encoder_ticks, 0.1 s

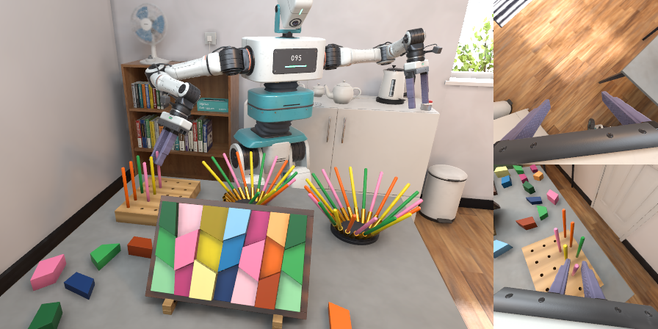R joints 110 125 -122 135 -144 85 -94, 244 -595 147, 19 -55 -82, -94 -33 0, 28. L joints 105 91 -85 119 -92 97 -133, 387 451 291, 24 9 -97, 34 -94 0, 128. Torso joints 378. Base. Camera 1362 -763 598, -84 38 -39, 41 91 1
3301,3473,665,3584,410,3012,979,28,3243,3079,1077,3398,1003,3155,536,128,378,0,0,2048

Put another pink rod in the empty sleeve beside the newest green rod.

3301,3473,665,3584,411,3012,979,0,3243,3080,1077,3398,1003,3155,535,128,378,0,0,2048
